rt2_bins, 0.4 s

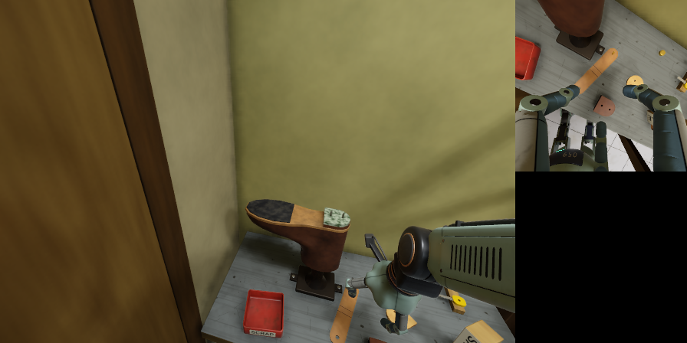R 334 -112 165, 33 -9 -94, -43 -90 -7, 73, tips 0 -44 147, 38 22 147, -38 22 147. Base. Head -9 29. Camera 65 196 668, 86 -14 -49, -16 -99 0

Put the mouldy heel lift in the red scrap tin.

0 161 142 193 124 96 131 124 128 128 128 128 128 128 128 128 128 128 128 128 128 128
